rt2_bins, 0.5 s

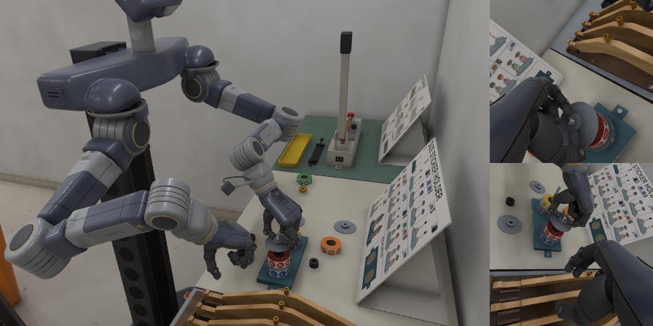R 381 -337 166, 0 0 -100, 56 83 -1, 44, tips 15 18 124, 24 76 126, 6 77 126, -10 40 66, -22 39 59. L 443 -156 99, 0 0 -100, -93 38 0, 12, tips 17 -24 107, 19 -59 107, 6 -44 67, -10 -42 59, -22 -41 53. Base. Camera 637 -874 697, -32 83 -45, 94 34 -5

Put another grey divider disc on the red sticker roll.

0 128 128 128 128 128 128 139 128 128 128 128 128 128 128 128 128 128 128 128 128 128 128 127 128 107 128 128 128 229 128 128 128 128 128 128 128 128 128 128 128 128 128 129 129 128 128 128
